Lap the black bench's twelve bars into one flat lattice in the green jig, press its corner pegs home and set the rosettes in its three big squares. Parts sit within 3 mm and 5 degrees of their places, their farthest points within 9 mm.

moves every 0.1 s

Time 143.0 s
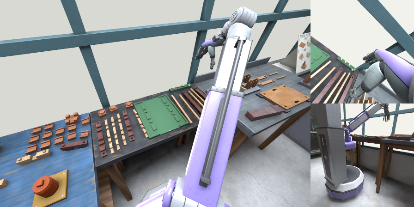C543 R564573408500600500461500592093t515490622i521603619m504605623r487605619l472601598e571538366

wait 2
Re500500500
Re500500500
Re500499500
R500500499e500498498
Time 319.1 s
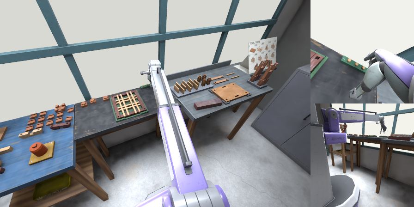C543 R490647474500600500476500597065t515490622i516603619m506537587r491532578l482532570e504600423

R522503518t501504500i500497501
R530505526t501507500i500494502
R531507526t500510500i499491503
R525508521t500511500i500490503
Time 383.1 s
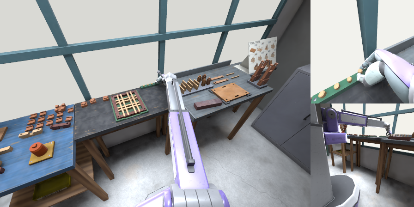C543 R503656491434571526536500593000t514535622i516562622m507533576r492529570l483531562e528623426

R500500499
hold
hold
hold
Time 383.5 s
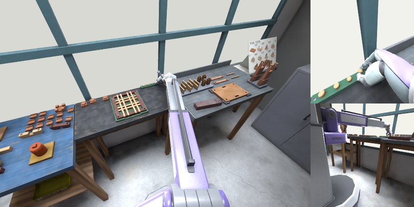C543 R503657491434571526536500593000t514535622i516562622m507533576r492529570l483531562e528623426

R500500499
R500501499
R501502499
R501502499
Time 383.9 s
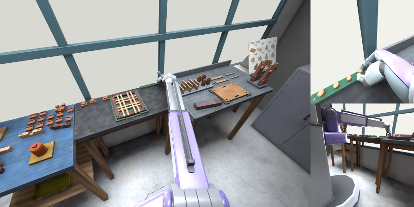C543 R503657491434571526536500593000t514535622i516562622m507533576r492529570l483531562e528624426

hold
hold
Rt499504498
Rt499506498i501495499r500500497l501500500
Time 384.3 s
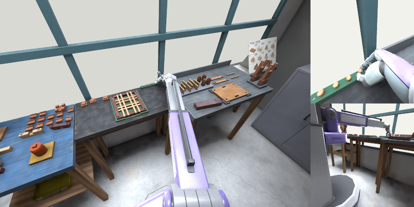C543 R503658491434571526536500593000t515536622i516562622m507533576r492529570l483531562e528624426

Rt499507498i501494499m500500498l501500499
Rt499503499i500497500m500500499r500500499
Rt500499500i499500500m500500501r500500501l500500501
Ri500501500m500500501
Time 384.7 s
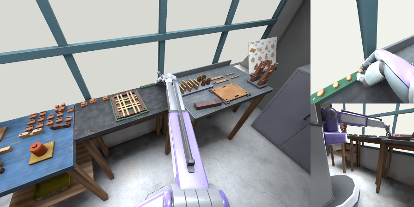C543 R503658491434571526536500593000t515536622i516563622m507533576r492529569l483531561e528624426

hold
Rt500498500i500501500
Ri500501500
Rt500495500i500503499
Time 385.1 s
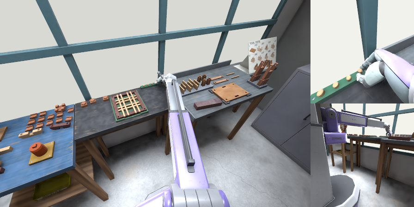C543 R503658491434571526536500593000t516534621i516564623m507533576r492529570l483531562e528624426

Rt499495501i500503500
Ri500501500
Rt499497501
Ri500498500
Ri500497499
Rt498498500i500497499
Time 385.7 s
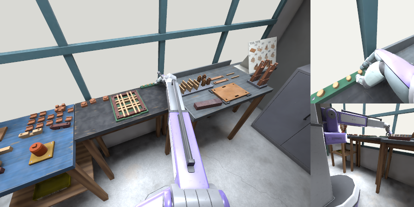C543 R503658491434571526536500593003t516531622i516564622m507533576r492529570l483531562e528624426

Ri500498500
hold
hold
Rt498499500
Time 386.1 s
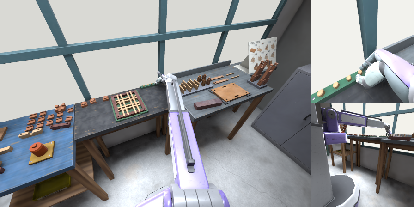C543 R503658491434571526536500593002t515531622i516563622m507533576r492529570l483531562e528624426

Rt498493500i500504500m500501503r500500502l500500502
Rt498489500i500507500m500502506r500501503
Rt498488500i499508500m500502508l500500502
Rt500496500i499506500m500502507r500501503l500500502
